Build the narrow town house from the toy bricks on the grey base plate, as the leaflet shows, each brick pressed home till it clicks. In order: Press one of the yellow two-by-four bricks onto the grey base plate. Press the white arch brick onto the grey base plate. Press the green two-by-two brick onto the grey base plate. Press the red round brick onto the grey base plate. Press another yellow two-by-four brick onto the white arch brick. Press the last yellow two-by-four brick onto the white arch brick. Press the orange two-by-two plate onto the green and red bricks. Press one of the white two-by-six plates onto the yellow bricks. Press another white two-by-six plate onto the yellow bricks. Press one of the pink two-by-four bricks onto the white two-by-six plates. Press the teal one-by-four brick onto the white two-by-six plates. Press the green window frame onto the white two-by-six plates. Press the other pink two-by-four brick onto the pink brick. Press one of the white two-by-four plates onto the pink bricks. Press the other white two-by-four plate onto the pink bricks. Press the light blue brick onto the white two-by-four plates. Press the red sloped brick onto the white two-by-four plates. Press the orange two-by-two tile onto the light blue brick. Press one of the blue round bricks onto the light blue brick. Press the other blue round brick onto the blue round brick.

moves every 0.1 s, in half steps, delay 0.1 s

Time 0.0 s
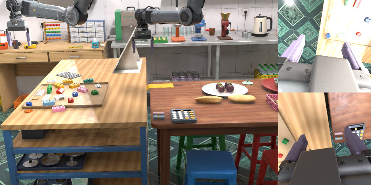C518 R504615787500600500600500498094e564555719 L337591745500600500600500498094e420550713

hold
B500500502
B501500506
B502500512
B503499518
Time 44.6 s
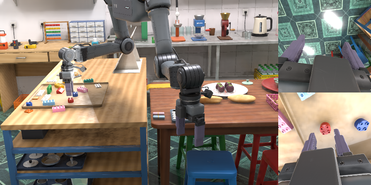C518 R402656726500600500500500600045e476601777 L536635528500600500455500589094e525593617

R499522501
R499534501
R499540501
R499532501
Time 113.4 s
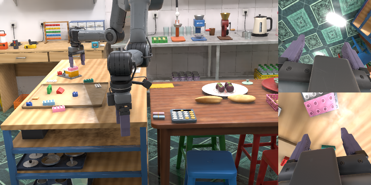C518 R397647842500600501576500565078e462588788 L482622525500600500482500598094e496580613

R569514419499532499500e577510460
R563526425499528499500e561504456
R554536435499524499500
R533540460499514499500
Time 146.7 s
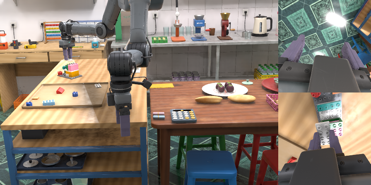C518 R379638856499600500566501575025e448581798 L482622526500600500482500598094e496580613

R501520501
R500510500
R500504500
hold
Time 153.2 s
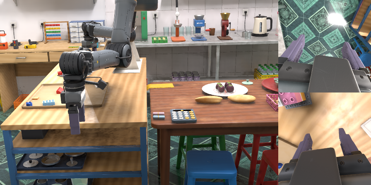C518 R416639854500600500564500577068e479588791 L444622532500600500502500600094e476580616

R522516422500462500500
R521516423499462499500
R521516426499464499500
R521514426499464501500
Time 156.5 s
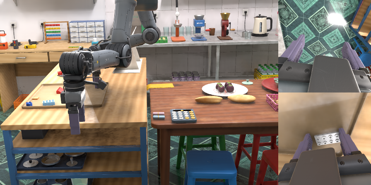C518 R430666791500600500474500597068e516586773 L444622532500600500502500600094e476580616

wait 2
R504500504
R510500510500498500500
R513502510
R513502507
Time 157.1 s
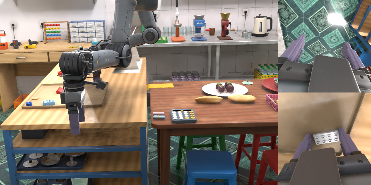C518 R431666792500600500474500596068e516586773 L444622532500600500502500600094e476580616

R509500503
hold
hold
R499500501500500500460
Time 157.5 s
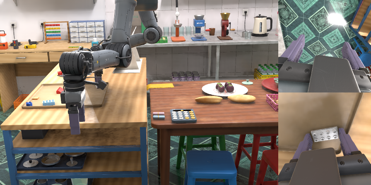C518 R433666792500600500473500596068e518586772 L444622532500600500502500600094e476580616

R500500500500500500460
R500500500500500500460
hold
R500500500500500500490
R500500500500500500490
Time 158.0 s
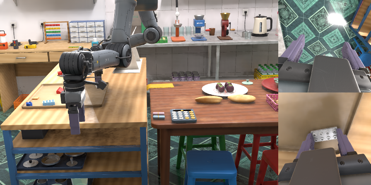C518 R433666793500600500473500596057e518586772 L444622532500600500502500600094e476580616

R500498500500500500490
R500484500
R497468503
R488448519500498500500
R473434537500494500500
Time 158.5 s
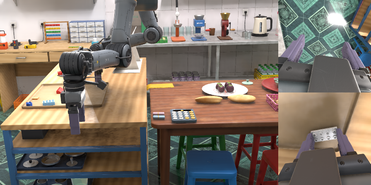C518 R433663793500600500473500596057e518585771 L444622532500600500502500600094e476580616

R459440558500488500500
R449456573501482499500
R445468581501480499500
R443474583500480500500
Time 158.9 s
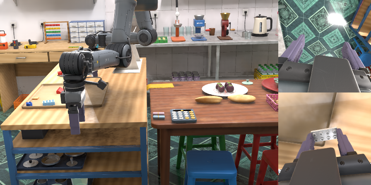C518 R425650805499600500465500594057e507588768 L444622532500600500502500600094e476580616

R443476583500478500500
R443476583501478499500
R443476586501478499500
R443478586500478500500
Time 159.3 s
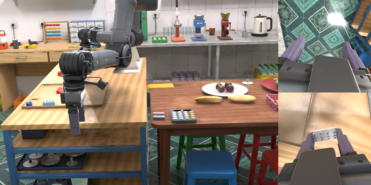C518 R412645823500600500450500587057e488590775 L444622532500600500502500600094e476580616

R443478583501478501500
R443476583501478501500
R444476585500478500500
R443478583500480500500
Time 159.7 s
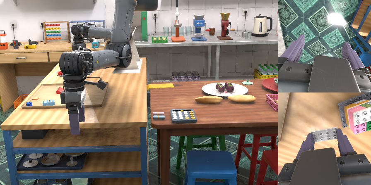C518 R399640842500600500436500577057e471587789 L444622532500600500502500600094e476580616

R444482579501484501500
R451488572501488501500
R466504550
R484516526
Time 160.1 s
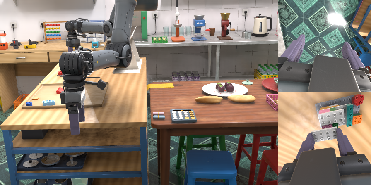C518 R387636859500600500426501568057e457579805 L444622532500600500502500600094e476580616

R496520507
R500516500
hold
hold
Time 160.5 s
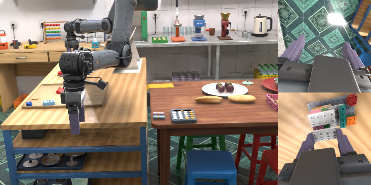C518 R385640863500600500426500567057e456576809 L444622532500600500502500600094e476580616

R500500500
hold
R500502500
R499512499
R498522496
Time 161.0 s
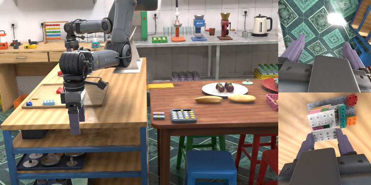C518 R385640863500600500426500567057e456576809 L444622532500600500502500600094e476580616

R498520496
R499512499
R499506499
R499502499
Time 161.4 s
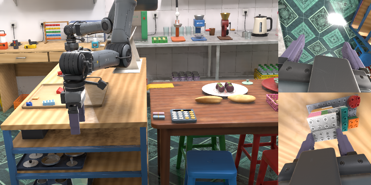C518 R385644862500600500426500567057e456576810 L444622532500600500502500600094e476580616

R500502500
R501502501
R501502499
R501504496
R506518494
R508534494
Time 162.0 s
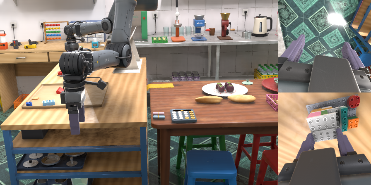C518 R385644862500600500426500567057e456576810 L444622532500600500502500600094e476580616

R510534493500500500500
hold
hold
hold
R510532493
